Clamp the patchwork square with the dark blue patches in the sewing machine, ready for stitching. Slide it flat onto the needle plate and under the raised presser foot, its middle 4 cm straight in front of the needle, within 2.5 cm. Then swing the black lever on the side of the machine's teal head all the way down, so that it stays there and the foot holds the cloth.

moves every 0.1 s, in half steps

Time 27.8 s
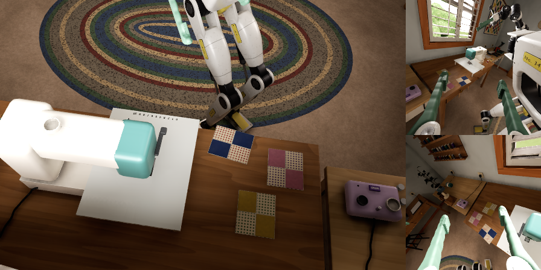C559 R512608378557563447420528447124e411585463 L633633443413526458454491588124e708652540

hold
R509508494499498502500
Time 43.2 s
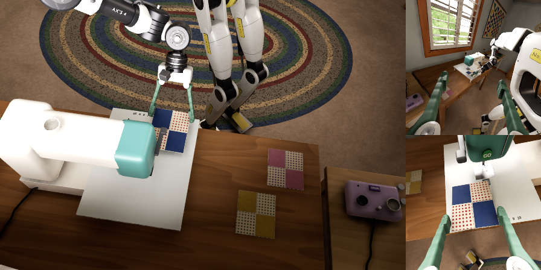C559 R483717393491584447401498515118e424610410 L633605443413526458454491588124e704615546

R465504487493500500500
R459516490490500501500
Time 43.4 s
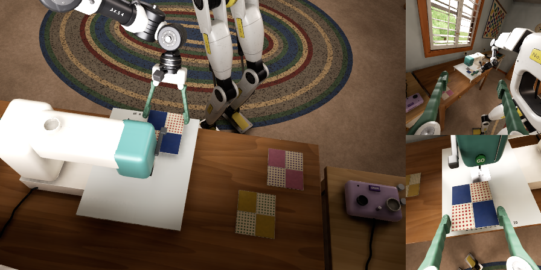C559 R478717391491582444401499514118e423610411 L633605443413526458454491588124e704615546

R450522489486498500500
R451522492486496500500
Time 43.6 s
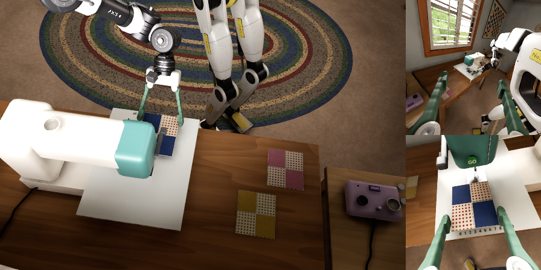C559 R473719390492580440401500513118e423612412 L633606443413526458454491588124e704615546

R458518492487498501500
R477512495492500502500
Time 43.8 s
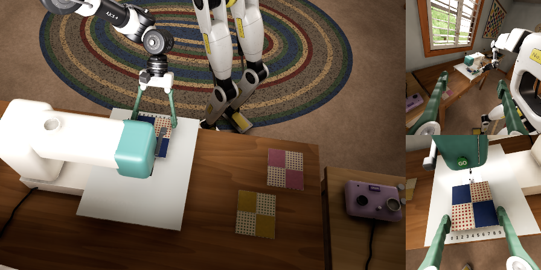C559 R468721389492577436401500512118e423614413 L633605443413526458454491588124e704615546

hold
hold
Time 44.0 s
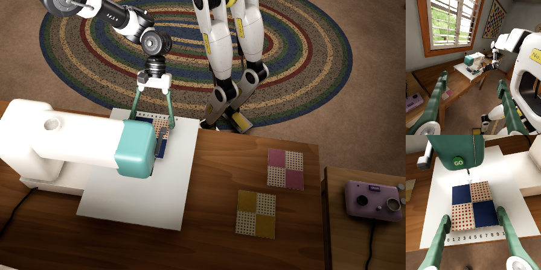C559 R467722389492576435401500512118e423615414 L633605443413526458454491588124e704615546

hold
R498508489
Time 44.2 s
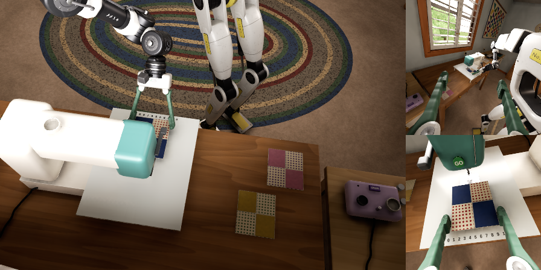C559 R467722389492576435401500513118e423615414 L633605443413526458454491588124e704615546

R495514475
R494512465
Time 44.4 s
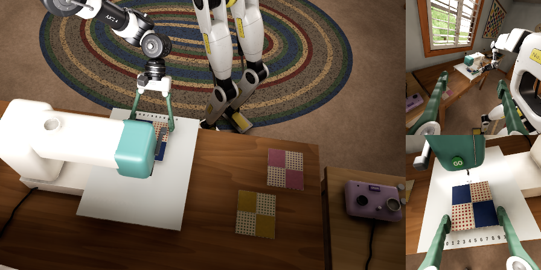C559 R466723387492575435401500513118e423614413 L633605443413526458454491588124e704615546

R495506461
R495502461
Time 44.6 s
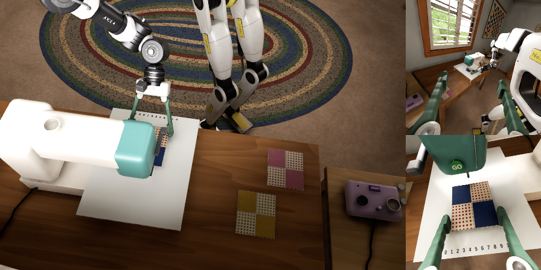C559 R466724382491575435401500513118e423611412 L633605443413526458454491588124e704615546

R493500460
R494502465
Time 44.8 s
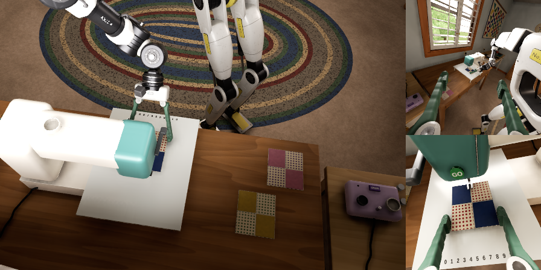C559 R465724378492575435401500513118e423607411 L633605443413526458454491588124e704615546

R497502472500500500510
R495502485
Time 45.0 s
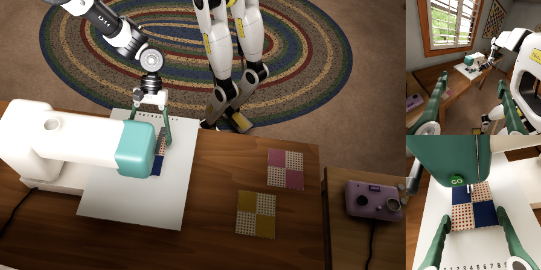C559 R465724375493576435401501512118e422605411 L633605443413526458454491588124e704615546

hold
R501502498500500500500
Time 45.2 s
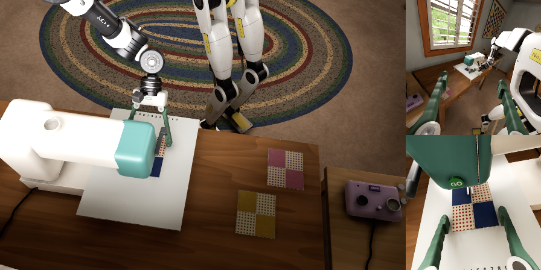C559 R464725374492575435401500512124e422605410 L633605443413526458454491588124e704615546

hold
R500500500
hold
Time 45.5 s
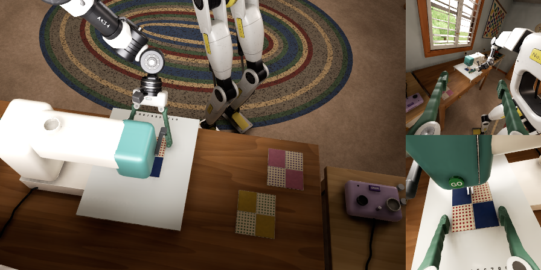C559 R465725374492575435401500512124e422605410 L633605443413526458454491588124e704615546

hold
R501480503
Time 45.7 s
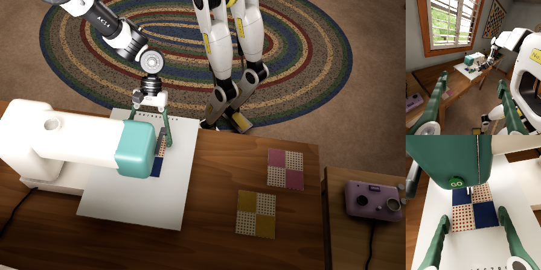C559 R465724374492575435401500512124e422605410 L633605443413526458454491588124e704615546

R506456506500498500490
R518438512500486500460
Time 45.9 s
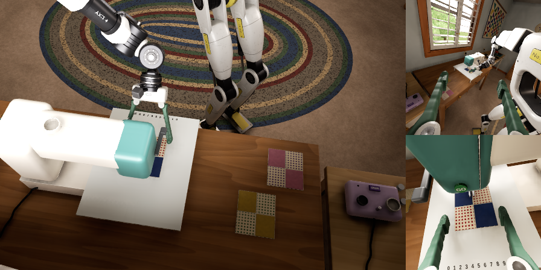C559 R465719375493575435401500511122e422602410 L633605443413526458454491588124e704615546

R535430520500474500460
R544426524500468500460
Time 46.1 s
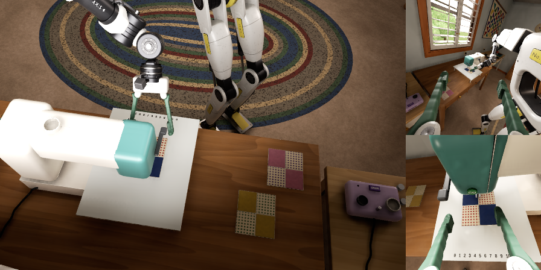C559 R470711378500576435400500500098e421596410 L633605443413526458454491589124e704615546

R550424518500468500460
R551418507498476499460
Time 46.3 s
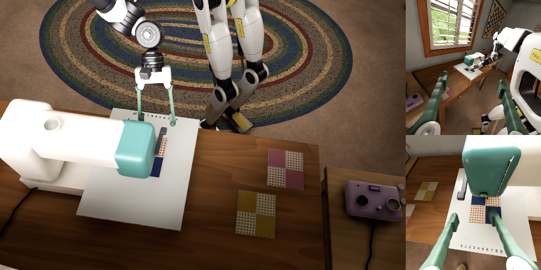C559 R475702379507576435401500489070e420589411 L633605443413526458454491589124e704615546

R548416493498488499460
R539428473500496500460e498426511
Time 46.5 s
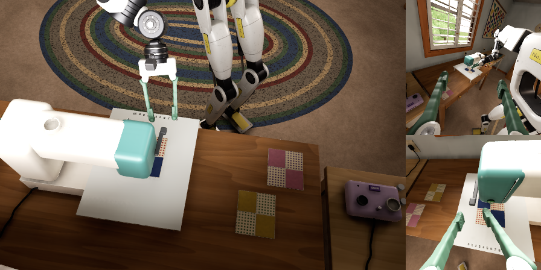C559 R480694378509576435401500486041e420582411 L633605443413526458454491589124e704615546

R527446458500498500460
R508470451500498500467
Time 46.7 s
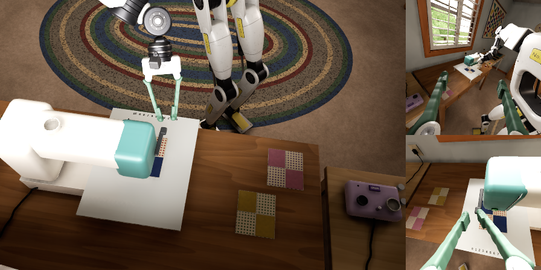C559 R482688373509575435401500485012e420574412 L633605443413526458454491589124e704615546

R496494455501500498500
R492514464
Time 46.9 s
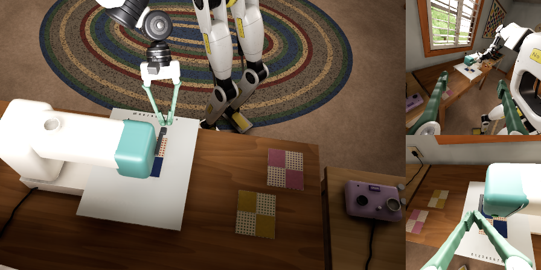C559 R482688369510575435401500485000e420571413 L633606443413526458454491589124e704615546

R496528476
R498536489
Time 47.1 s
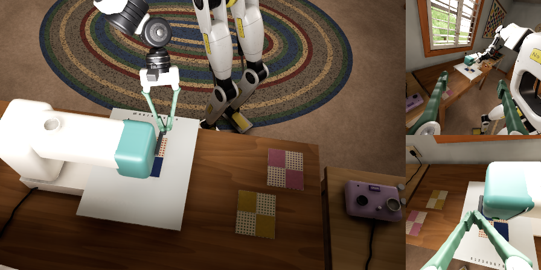C559 R482692366510575435401500485000e420573412 L633605443413526458454491588124e704615546

R498538496
R500540500
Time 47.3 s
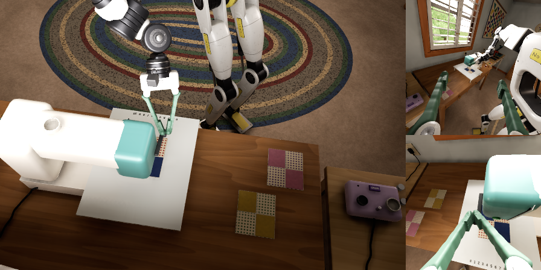C559 R481696366510575435401500485000e420577411 L633605443413526458454491588124e704615546

R500540500
R499534497
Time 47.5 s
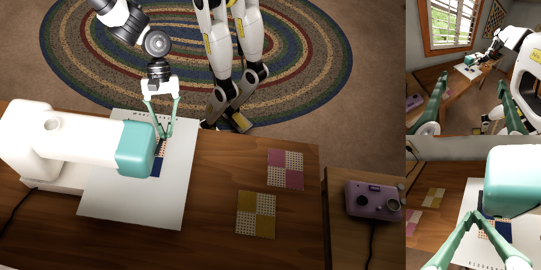C559 R481700366510575435401500485000e420581410 L633605443413526458454491588124e704615546

R499528497
R499524497
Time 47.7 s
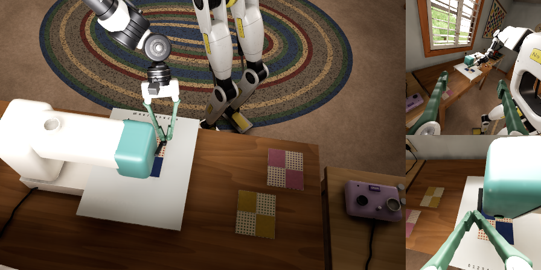C559 R481703365510575435401500485000e421584410 L633605443413526458454491588124e704615546

R499520497
R500512500
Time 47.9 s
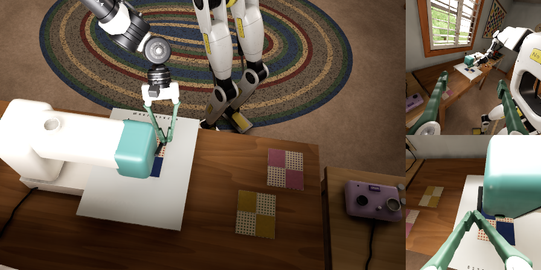C559 R481705365510575435401500485000e421586410 L633605443413526458454491588124e704615546

R500506500
hold
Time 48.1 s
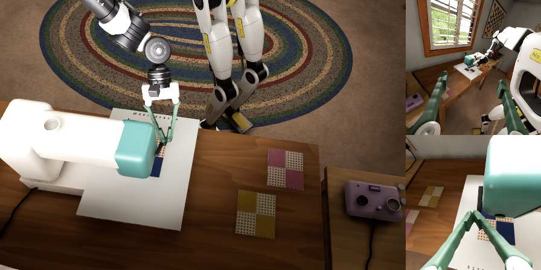C559 R481705365510575435401500485000e421587410 L633605444413526458454491588124e704615546

hold
R502492511
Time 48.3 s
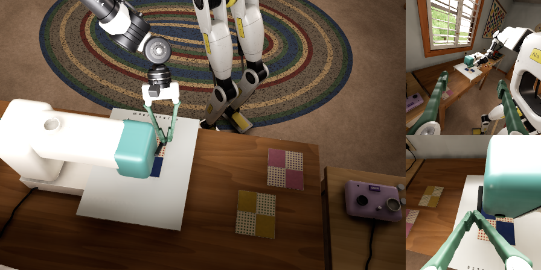C559 R481705366510575435401500485000e421587410 L633606444413526458454491588124e704615546

R504482527500500500519
R504478548
